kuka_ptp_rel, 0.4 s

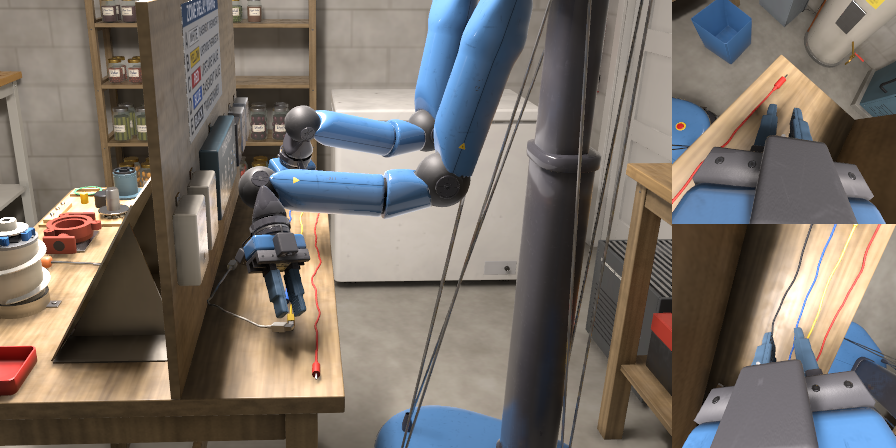R joints -26 4 101 -24 -101 80, 465 -124 78, 21 -34 -92, -86 -51 -1, 29. L joints 2 8 87 -45 -106 113, 431 383 75, -25 68 -70, 86 49 17, 22. Torso joints 772. Base. Camera 383 1402 601, -2 -94 -35, -100 2 1

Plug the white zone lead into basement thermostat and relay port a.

R: PTP_REL {A1 -9.66, A2 3.46, A3 -2.77, A4 -2.58, A5 -0.25, A6 -1.72}
L: PTP_REL {A1 -0.33, A2 0.80, A3 1.79, A4 14.03, A5 -3.57, A6 9.04}
